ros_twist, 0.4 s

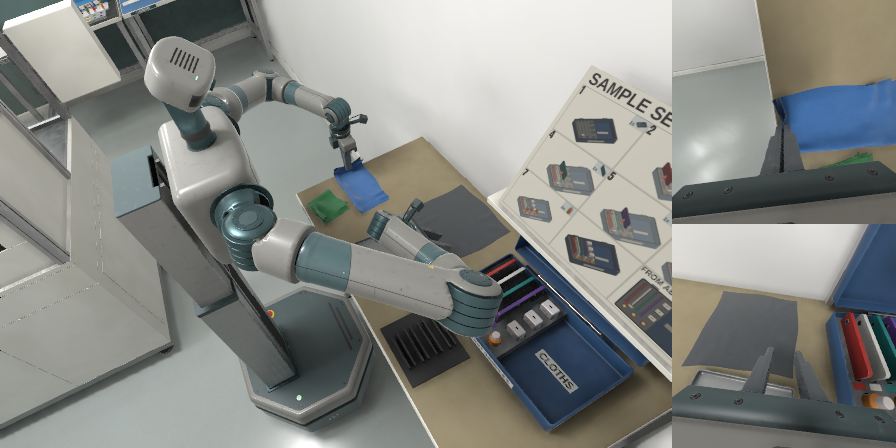R 538 -217 83, 67 1 -74, 1 -100 0, 38. L 457 287 35, 0 6 -100, 1 -100 -6, 2. Base. Camera 135 -803 1078, 12 63 -77, 90 -40 -18

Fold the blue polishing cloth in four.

right_twist: {linear: {x: 0.000, y: -0.001, z: 0.000}, angular: {x: 0.00, y: 0.00, z: 0.00}}
right_gripper: {position: 0.038}
left_twist: {linear: {x: -0.001, y: -0.012, z: -0.002}, angular: {x: 0.46, y: -0.01, z: 0.00}}
left_gripper: {position: 0.000}
cmd_vel: {linear: {x: 0.000, y: 0.000}, angular: {z: 0.000}}
